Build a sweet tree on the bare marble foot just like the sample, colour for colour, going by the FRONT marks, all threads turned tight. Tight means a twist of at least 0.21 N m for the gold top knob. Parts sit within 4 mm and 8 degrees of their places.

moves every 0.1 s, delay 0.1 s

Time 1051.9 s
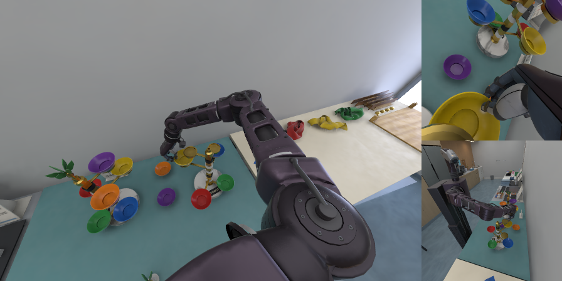C549 R458637341527596505409528470000t513534604i519546605m505541604r492536547l482535543e526563335 E464549

hold
R500501499t500531482i496488494
Ri493491496
hold
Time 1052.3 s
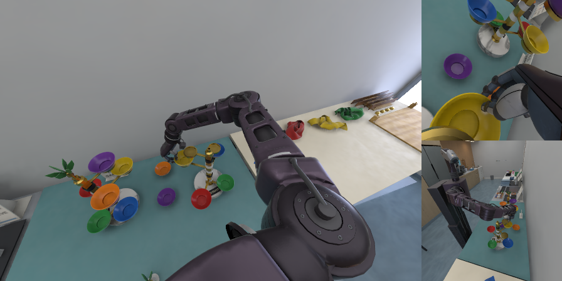C549 R458638341527596505409528470000t513534604i524544604m505542604r492536547l482535543e526563335 E464549

Rt500524488i497491496m498487491
Rt500508497i501496498m500495497
Rt500499500i502499499m500501500
Rt500497500i501502499m500503500
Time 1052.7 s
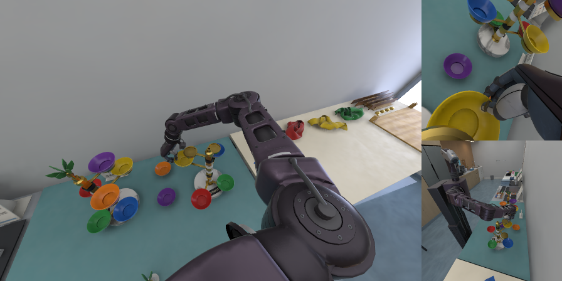C549 R458638341527596505409528470000t514534604i522546605m506542604r492536547l482535543e526563335 E464549

Rt499495500i501504500m500505500
Rt499486500i502514500m500515500r500500503l500499503
Ri499513501m499515501r500499503
Rt499492500i498507501r500498506l500498505
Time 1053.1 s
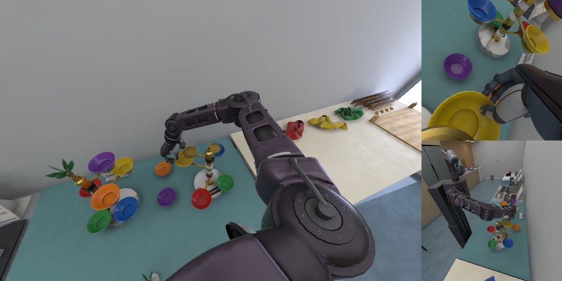C549 R458638341527596505409528470012t513527604i523552604m506549604r492536548l482535543e526563335 E464549

Rt500498500i497502501l500500503
Rm500501500r500500503l500500502
Rr500500502l500500501
Rl500500501
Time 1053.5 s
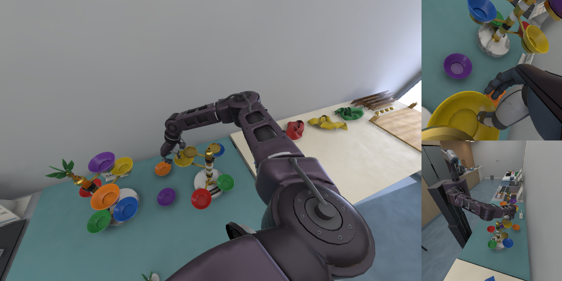C549 R458638341527596505409528470028t513519604i521560606m505560605r492534554l482533548e526563335 E464549

hold
Rr500500501l501500501
R499498498
R498495498
R497490498l500499501
R495481498500501500500
R493473498500503500500
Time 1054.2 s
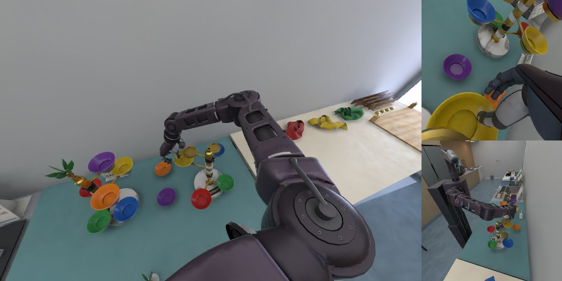C549 R458637341527596505409528470028t513519604i520560606m505560605r492534555l482533550e526563335 E464549

R494464500500509500500
R497457502500515500500
R501452507500523500500e513470502
R505450510500529499500e516466500
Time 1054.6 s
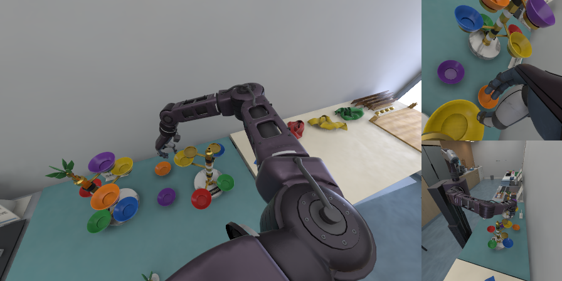C549 R456625341528596502406528479028t513519604i520560606m505560605r492534555l482532550e527556336 E464549

R508449513500533499500
R509449513500535499500
R509448513501536499500
R509448513501536499500
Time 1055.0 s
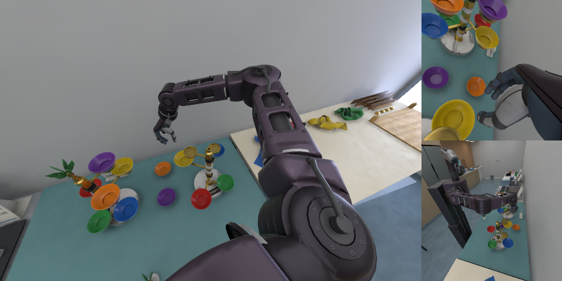C549 R458607346527596491406528517028t513519604i520560606m505560605r492534555l482532550e533545336 E464549

R509448513500536499500
R510449513500535499500e506470493
R509453512500532499500e503469492
R508459510500528499500e500468491
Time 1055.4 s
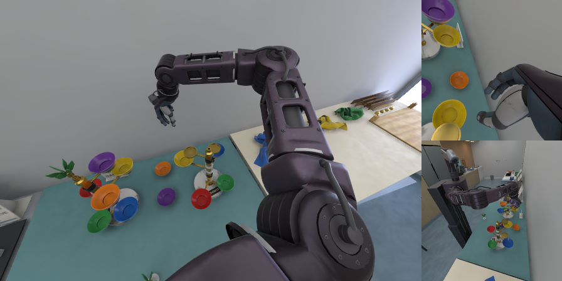C549 R462588351521596480423529557028t513519604i520560606m505560605r492534555l482532550e537534334 E464549

R505470506500521499500e499474492
R504479504500514499500e498480493
R502489501500507499500
hold
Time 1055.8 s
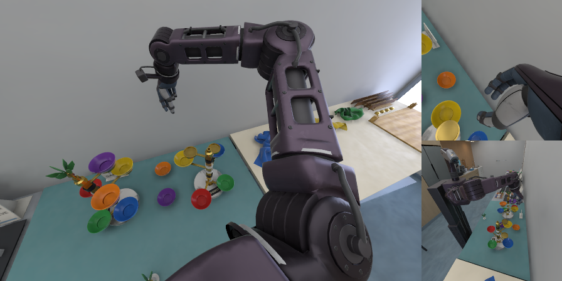C549 R464576354515596475444529577028t513519604i520560606m505560605r492534555l482532550e536524331 E464549

R499499499
R499500499
hold
B501503499
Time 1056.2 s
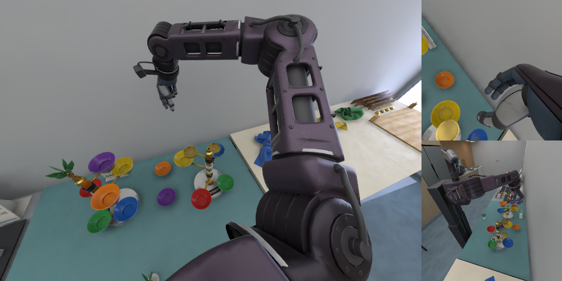C549 R464574354515595474446530579028t513519604i520560606m505560605r492534555l482532550e536523331 E464549

B504510494
B508522488
B513534481
B517545476
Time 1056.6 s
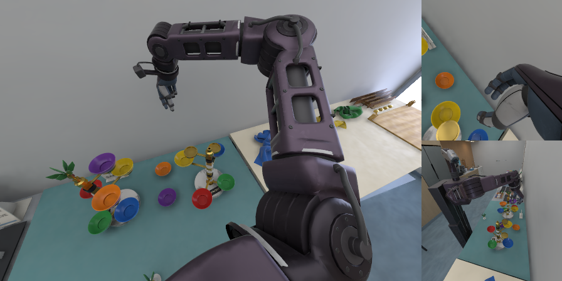C550 R464574354515595474446530578028t513519604i520560606m505560605r492534555l482532550e534523330 E464549

B521553471
B524559468
B525562466
B526564465
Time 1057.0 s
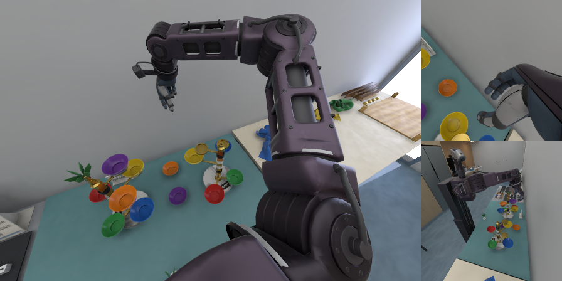C549 R464574354515595474446530578028t513519604i520560606m505560605r492534555l482532550e536523331 E464549

B525563465
B524560467
B521554470
B518547474
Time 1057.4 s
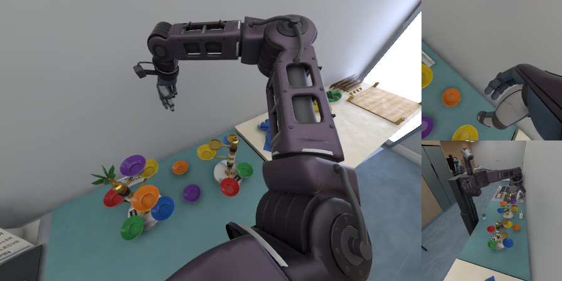C549 R464574355515595474446530578028t513519604i520560606m505560605r492534555l482532550e537523331 E464549

B514537479
B510525486
B505514493
hold
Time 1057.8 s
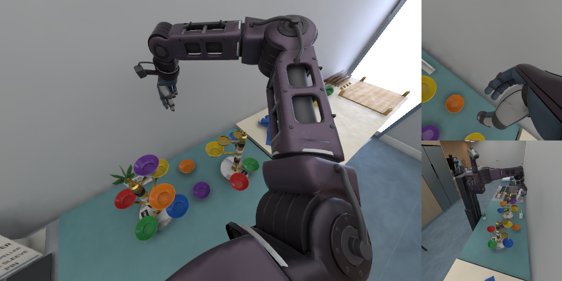C549 R465574355516595474446530578028t513519604i520560606m505560605r492534555l482532550e538523331 E465549

hold
hold
hold
hold
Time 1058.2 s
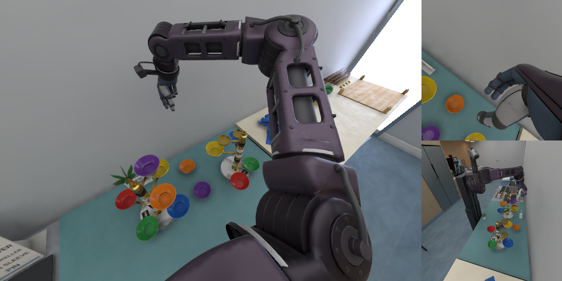C549 R464574355515595474446530578028t513519604i520560606m505560605r492534555l482532550e536523331 E464549

hold
hold
hold
R500500498
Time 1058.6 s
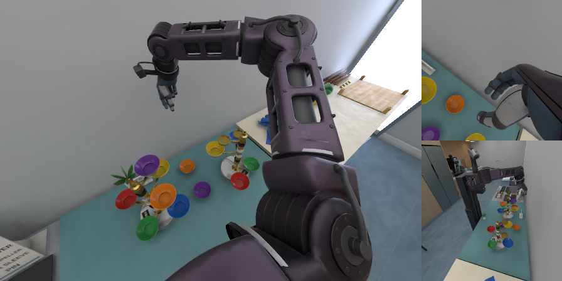C549 R464574354515595474446530578028t513519604i520560606m505560605r492534555l482532550e536523331 E464549

R499505498e500506500
R499514498e500515500
R500523499e501523500
R500527499e501526500
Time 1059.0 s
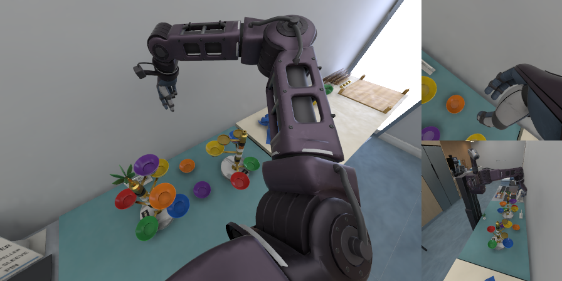C549 R464575354515595474446530578028t513519604i520560606m505560605r492534555l482532550e536523331 E464549

R500526499e501526500
R500521498e500523500
R499511498e501515500
hold
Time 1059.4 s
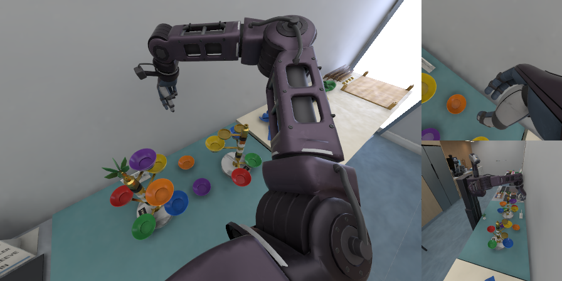C549 R464575354515595474446530578028t513519604i520560606m505560605r492534555l482532550e536523331 E464549

hold
hold
hold
R501507500500503500500t500498500i499502500m500502500
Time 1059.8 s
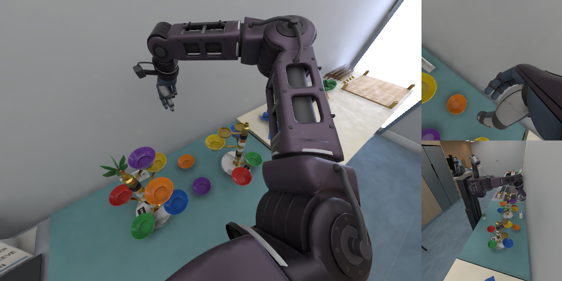C549 R464574354515595474446530578028t513519604i520560606m505560605r492534555l482532550e536523331 E464549

R503516502500507500500
R505531505500514500500
R507543508500521499500
R509558510500527499500e495518506
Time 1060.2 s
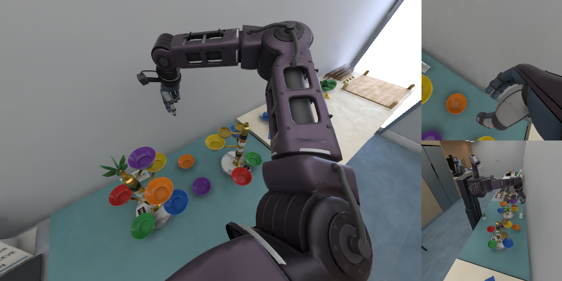C549 R465582356512595472455530584032t513517604i520562606m505562605r492534555l482532550e536525332 E464549

R510566511500530499500e491522507
R510570512500532500500e488528508
R511570512500533500500e486532508
R511572512500534500500e485538507
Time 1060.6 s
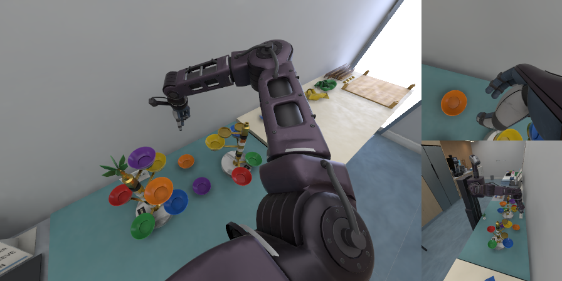C549 R469606361502595469491531595032t513517604i520562606m505562605r492534555l482532550e533533334 E464549

R512572512500534500500e485546506
R511572512500533500500
R511569512500533500500
R510564511500530500500
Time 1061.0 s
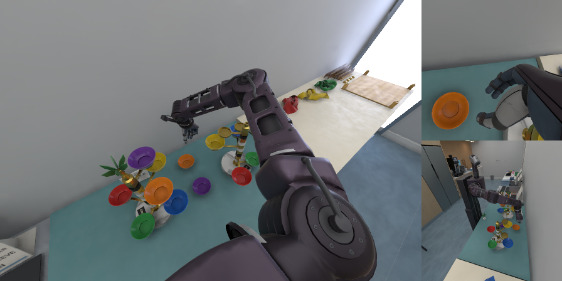C549 R472633366489595470531532589032t513517604i519562606m505562605r492534555l482532550e527549336 E464549

R508554509500526500500
R506540506500519500500
R504527504500513500500
R502513501501507500500
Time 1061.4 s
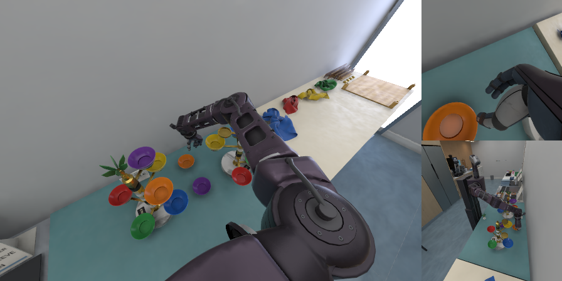C549 R475652369480594474557533575032t513517604i519562606m505562605r492534555l482532550e521564335 E464549

hold
R500500499
R500499499500500500500e498497500
hold
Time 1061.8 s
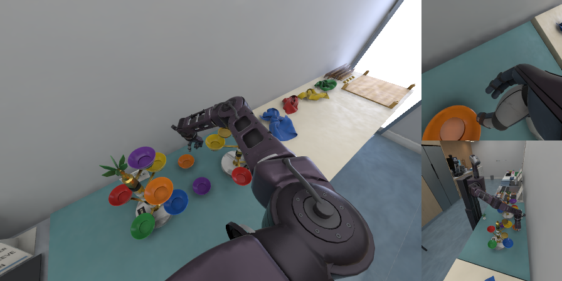C549 R476655370479595475560532573032t513517604i519562606m505562605r492534555l482532550e519567334 E464549

hold
hold
R498503498t500504500i500497500m500498500
R497508497t501515497i500492498m500493498r500500498l500501499
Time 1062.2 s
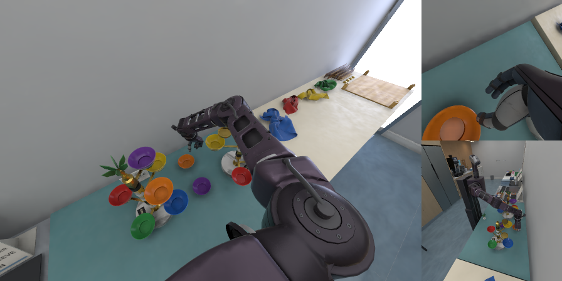C549 R476655370479595475560533573032t513517604i519562606m505562605r492534555l482532550e519567334 E464549

R495517495t500506499i500496499m500498499r500499500l501500500
R494522493t501515496i499492498m500493498r500500498l500500499
R494525492t500500501i500500501m500499500r500500501l501500500
R494522493t499493502i501502501m500501501l500500501
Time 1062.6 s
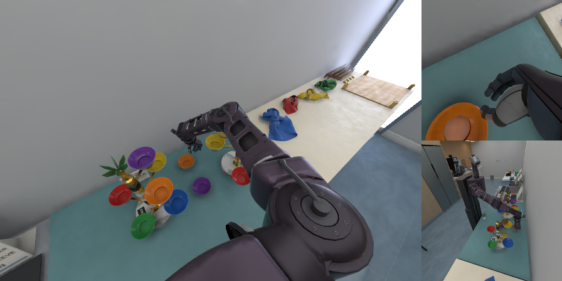C549 R474661368479594475560533573011t513531602i519554604m505555603r492534554l482533549e516571333 E464549

R495518494i501504501m500503502l500500501
R496514495
R497510496
R498506497
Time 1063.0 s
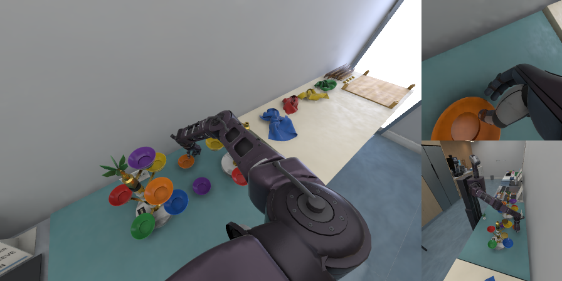C549 R472668366479594475560533573023t512522605i520557605m505558605r492534555l482533550e512577330 E464549

R499503498
hold
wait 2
Rt500506500i500495500m500495500
hold
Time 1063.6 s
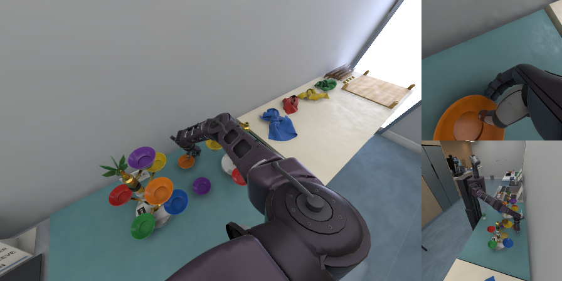C549 R472670366479595475560533573024t512521605i520557605m505558605r492534555l482533550e511578329 E464549

Rt500506500i500495500m500495500
Rt500505500i500495500m500495500
Rt500505500i500495500m500495500
Rt500505500i500495500m500494500
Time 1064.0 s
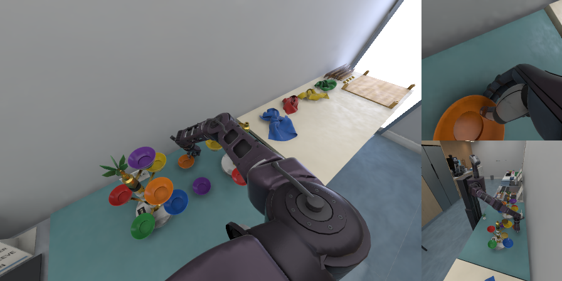C549 R472669366479595475560533573011t512528605i520551605m505552606r492534555l482533550e511578329 E464549

Rt500505500i500495500m500494500
Rt500505500i500495500m500494500
Rt500502499i500497499m500499499
Rt502515494i498494497m500494496r500500499l500500499
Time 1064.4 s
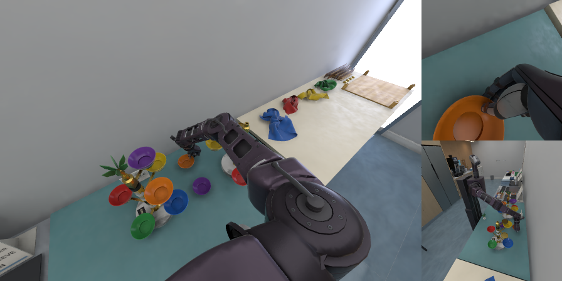C549 R472669366479595475560533573000t512533605i520546606m505545606r492534555l482533550e511578329 E464549

Rt504528485i497489494m499488492r500500497l501500498
Rt505534479i496484492m498484490
Rt505532480i496484492r500500498l501500498
Ri496483492m499484490r500500498l500500498
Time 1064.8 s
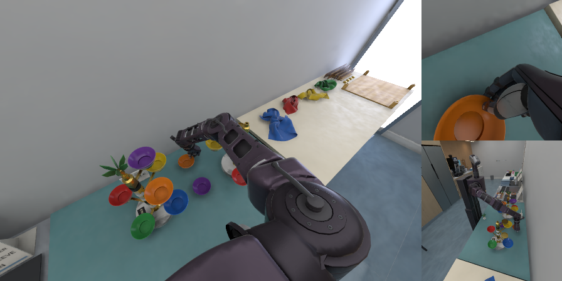C549 R472669366479595475560533573000t512536604i520545605m505545605r492534553l483533549e511578329 E464549

R500495499t505531481i497482491r500500498l500500498
R500489499r500500498l500500498
R500479499500499500500
R502470500r500500498l500501498e512474510
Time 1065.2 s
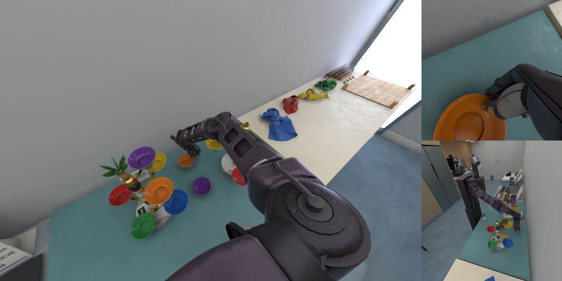C549 R472667366479595475560533573000t512536604i519546605m505544605r492534551l482533546e513576330 E464549

R504458501500496500500e517466513
R508448503500493500500e524458513
R512440504500489500500r500501499l500501499
R516434506500486500500
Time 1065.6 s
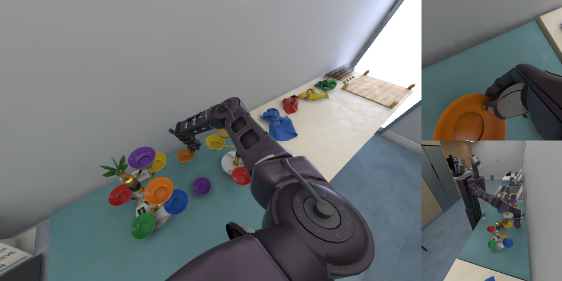C549 R473654367480595474557532576000t512536604i519546605m505544605r492534549l482534544e518566334 E464549

R518431507500484500500
R519429508499483500500r499501499l500501499
R519429508499482500500e537461497
R519429507499482499500e534464494
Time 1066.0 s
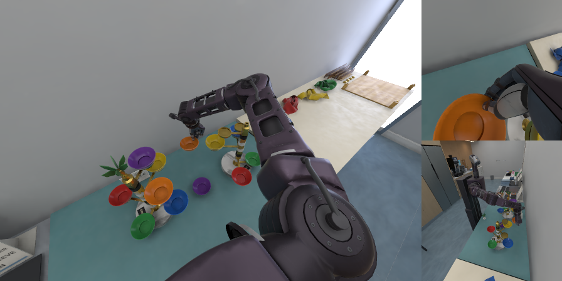C549 R480627370486595471539532586000t512536604i519546605m505544605r492535548l482535543e535547336 E464549

R519429507500482500500e532467492
R519430507500482500500
R521435508500481500500
R523441509500479499500e524480490
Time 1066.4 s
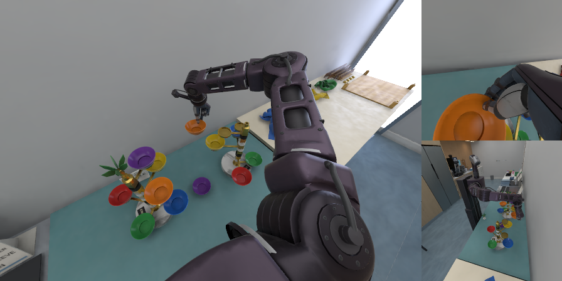C549 R487604373492595469521532592000t512536604i519546605m505544605r491535547l482535543e545537334 E464549

R527454511500476499500e523481489
R530467512499472499500
R534483514499469500500
R537495515500466500500
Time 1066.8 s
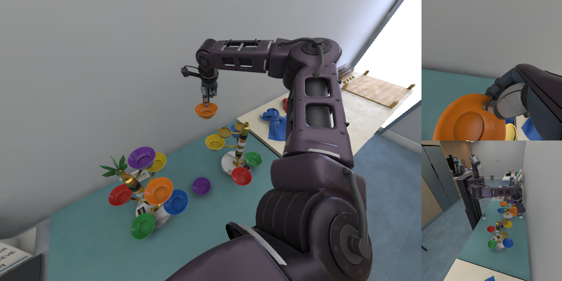C549 R498585378504595468488533594000t512536604i519546605m505544605r491535547l482535543e556532329 E464549

R539506516500465500500t504530482r500501499
R540514515500464500500
R539523515500464500500
R539531515501464500500
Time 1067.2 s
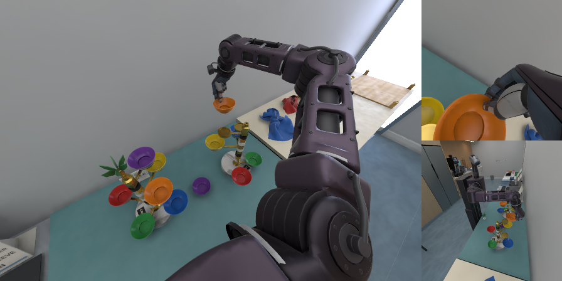C549 R511586383515594471453533582000t512536604i519546605m505544605r491536547l482535543e562536328 E464549

R537535514501465499500
R534537512501468499500
R527534508501474499500
R519529504501481500500
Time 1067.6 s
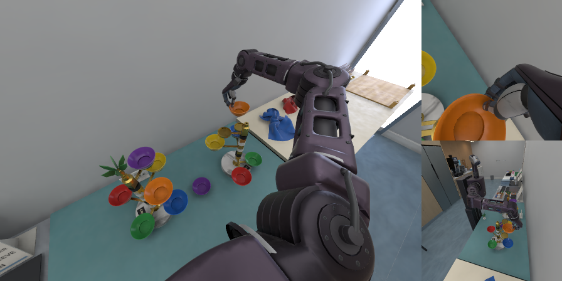C549 R526599389526594481422533554000t512536604i519546605m505544605r491536547l482535543e564544328 E464549

R511521500500489500500
R504514499500495500500
R500507498
hold
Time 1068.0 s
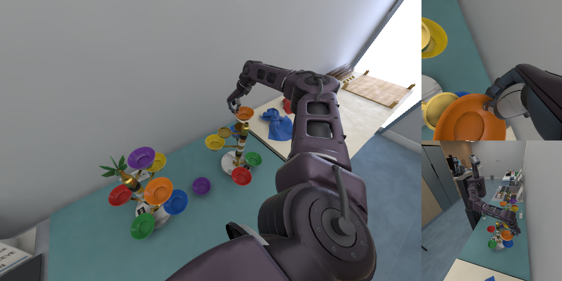C549 R531608391529595486414532539000t512536604i519546605m505544605r491536547l482535543e563549329 E464549

hold
hold
R499499496
R497500493500499501500
R495501487500499503500
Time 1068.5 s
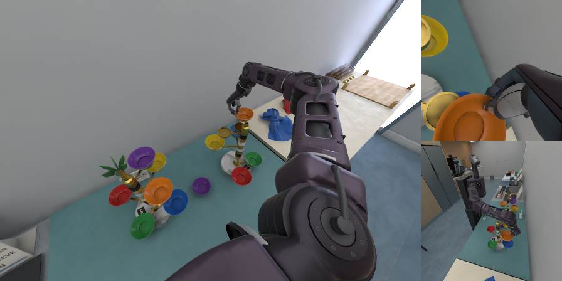C549 R531609390529595486414532539000t512536604i519546605m505544605r491536547l482535543e563549329 E464549

R494502483500500505500
R494502481499500505500
R493503481499500505500
R494502485499500504500
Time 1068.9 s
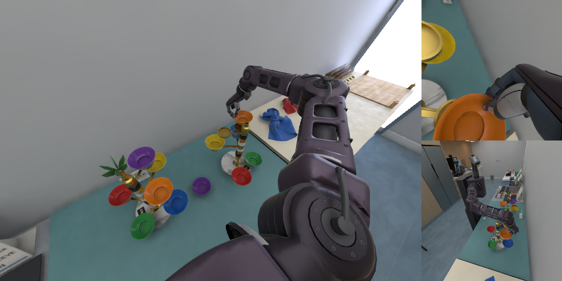C549 R529610385524596486412528539000t512536604i519546605m505544605r491536547l482535543e569550325 E464549

R496502489500500503500
R497500494
R499500496500500501500
R499499498
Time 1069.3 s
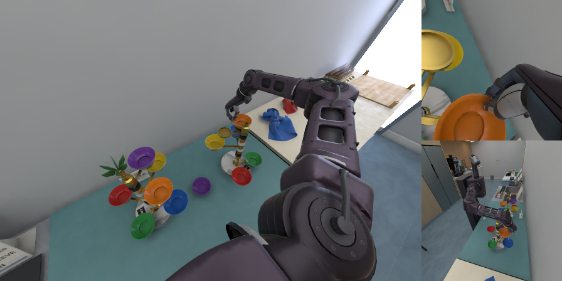C549 R527611381521597486411525538000t512536604i519546605m505544605r491536547l482535543e572550324 E464549

hold
Rt503530482
R499500499
R499501499500500499500
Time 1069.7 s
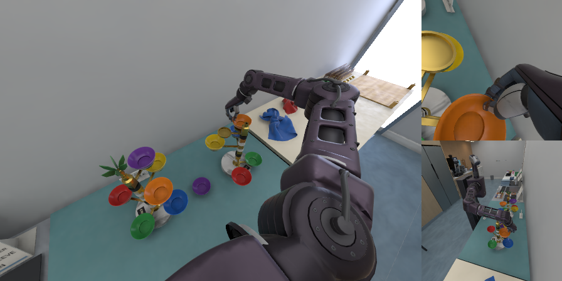C549 R527611381520597485411525539000t512536604i519545605m505544605r491536547l482535543e572550324 E464549

R499503500
R499505500
R499506499
R499507498
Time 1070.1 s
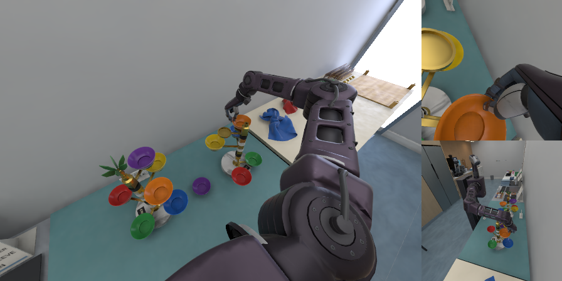C549 R527612381521597485411525539000t512536604i519545605m505545605r491536547l482535543e571551324 E464549

R499506498
hold
hold
R500499499
